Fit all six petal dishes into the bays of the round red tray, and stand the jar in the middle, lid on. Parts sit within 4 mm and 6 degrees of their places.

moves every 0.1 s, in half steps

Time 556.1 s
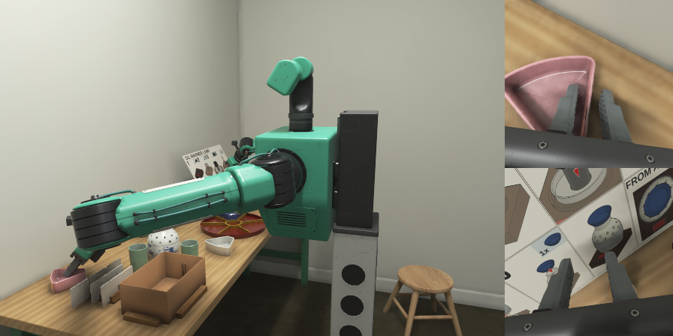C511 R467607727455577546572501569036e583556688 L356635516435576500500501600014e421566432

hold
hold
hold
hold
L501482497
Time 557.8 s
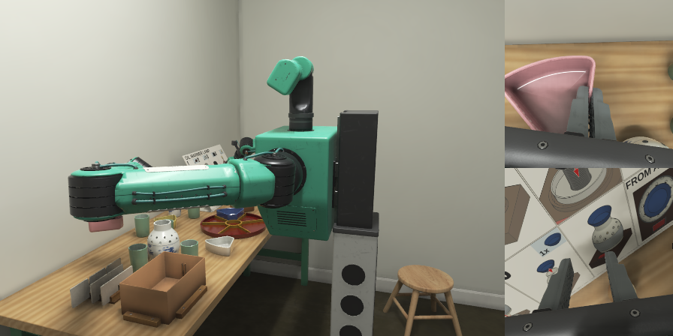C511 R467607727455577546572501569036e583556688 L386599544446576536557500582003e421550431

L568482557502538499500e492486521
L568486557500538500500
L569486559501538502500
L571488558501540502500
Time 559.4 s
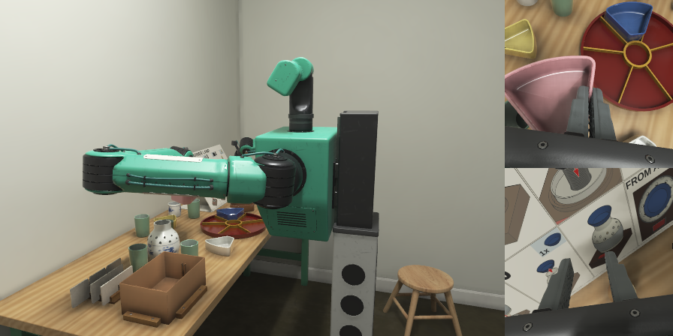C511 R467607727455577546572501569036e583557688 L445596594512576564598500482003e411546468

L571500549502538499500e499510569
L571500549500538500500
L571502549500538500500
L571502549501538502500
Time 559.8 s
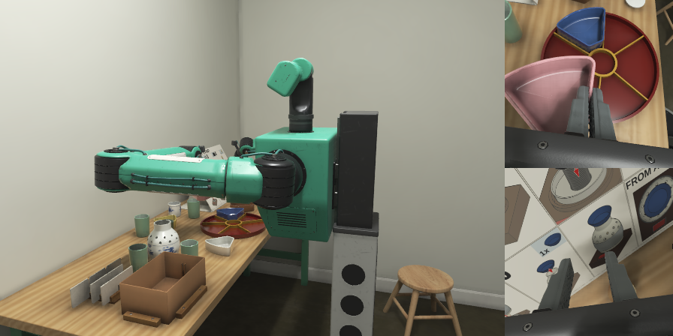C511 R467607727455577546572501569036e583557688 L458596604528576559591500458003e411549484

L571506549503538501500
L571506549502538499500
L570508547500538500500
L570510547501538502500
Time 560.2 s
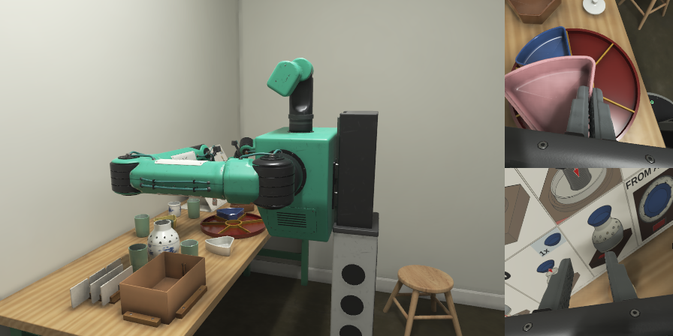C511 R467607727455577546572501569036e583557688 L474599616545576547573500431003e415556502

L570516547503538501500
L568522548502538499500
L567526546500538500500
L568538548500538500500
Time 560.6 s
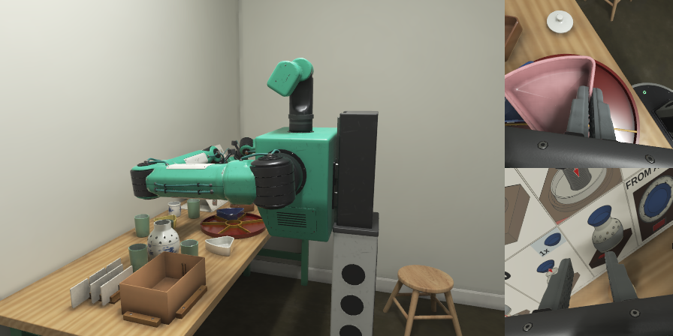C511 R467607727455577546572501569036e583557688 L489604627557576532550500413003e422564520

L567550544501536502500
L551562534501528502500
L537568523503520501500
L520556510502510499500
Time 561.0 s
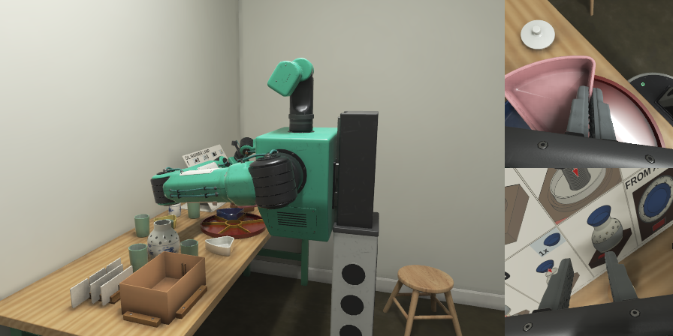C511 R467607727455577546572501569036e583557688 L498616634562576521533500406003e433574535

L507534501
L501514497501500502500
hold
L499498498
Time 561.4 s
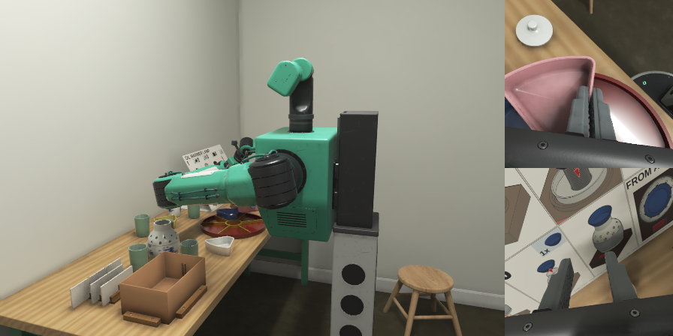C511 R467607727455577546572501569036e583557688 L499621635562576521532500405003e434577535

hold
L501498497
hold
L501506497
L500520496
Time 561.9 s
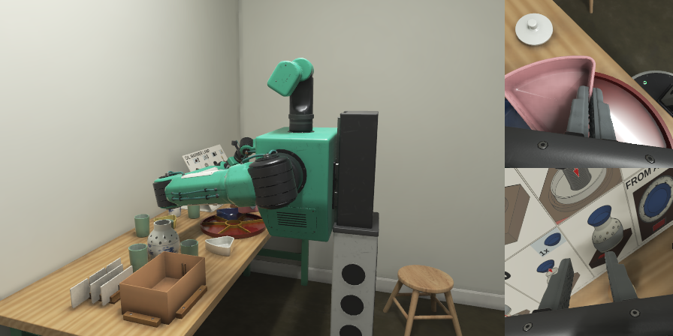C511 R467607727455577546572501569036e583557688 L499623635562576521532500405003e434577535

L502534495499502503500
L501540497
L503538497
L501532497
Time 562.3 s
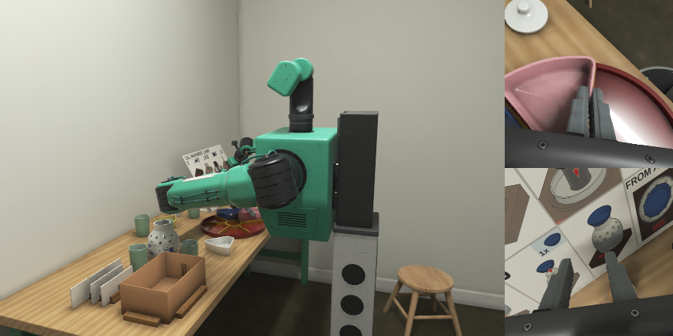C511 R467607727455577546572501569036e583557688 L499631635561577520531500405003e436581536

L501518497
L501506497
hold
hold
L501498497500500500519
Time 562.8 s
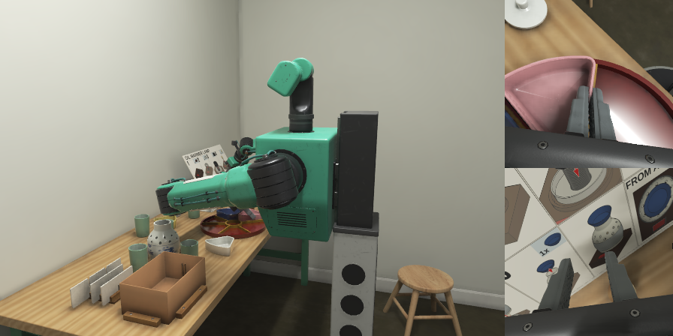C511 R467607727455577546572501569036e583557688 L499633635561576520531500405003e436583535

hold
hold
hold
R501500493500502500500 L501490497
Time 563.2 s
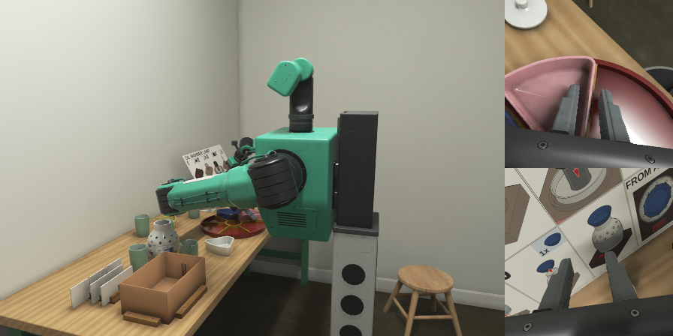C511 R467607727455577546572501569036e583557688 L499633635561576520531500405022e436583535

R503504483500508500500 L501474497e499482503
R505512467500516500500 L494454492500494500500e487468495
R505520449499524498500 L484432483500486500500
R504528437497532497500 L471430470500478500514
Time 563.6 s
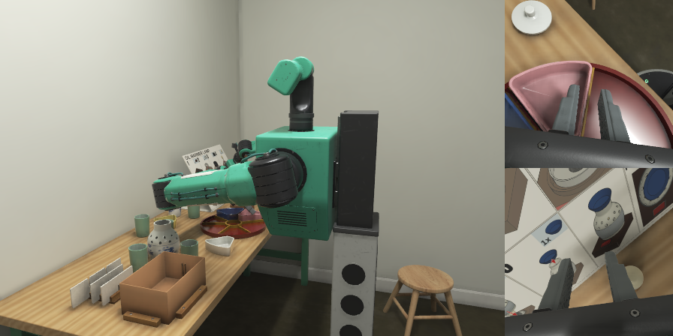C511 R467611721461577550579501561036e581556688 L497624633560577523536500407022e433576533

R504530432497536497500 L458442457502470499500
R508534430497536497500 L451462450502464499500
R507532429497534497500 L448470449500462500500
R507532429495534498500 L449474451499462498500
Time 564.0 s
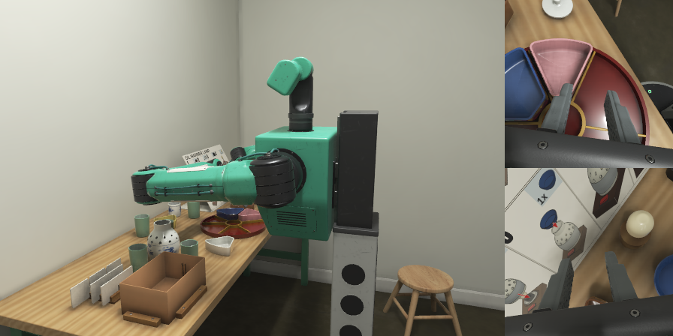C511 R469618706477580556592500538036e572556691 L487615624552576538558501419036e421567518

R508532430496536500500e436496514 L449476451499464498500
R507532433496534500500e433496513 L447480447500464500500
R505528438496530500500e436498510 L447480447500462500500
R504520452496524500500e449500504 L447482447500462500500
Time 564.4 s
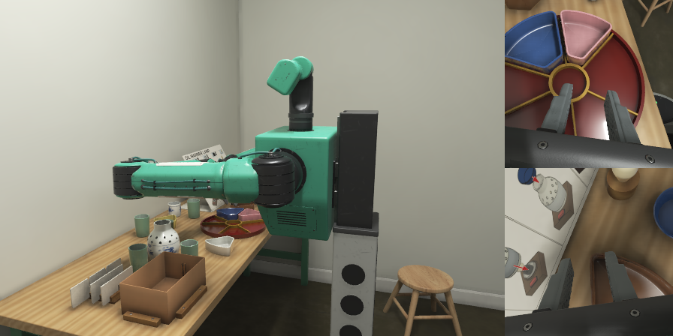C511 R470625692491582557599501514036e559555693 L476611613540576551578500438036e415559501

R505512467497516499500 L448482449500462500500
R505506482499508498500 L448484449500462500500
R503502492 L447484447500462500500
L447486447498462501500
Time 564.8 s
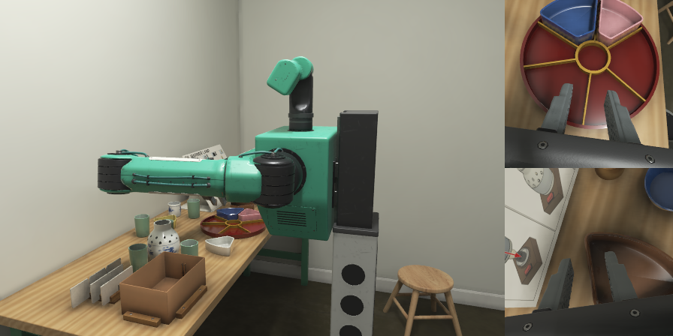C511 R470627688496582557600500507036e554555693 L464607602524576560593500463036e412551486

L447488447497464499500
L446486445499462498500e498488433
Re496502502 L445486444500462500500e500490438
R501496497 L446488445500462500500e502496442
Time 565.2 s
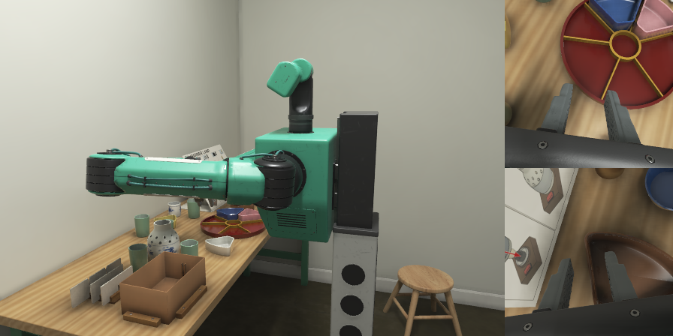C511 R470628688496582556600500507036e555556693 L454605592509576564599500486036e411549472

L444486446500462500500
L445492444500462500500
L445488444500462500500
L448488445498462501500e507494448
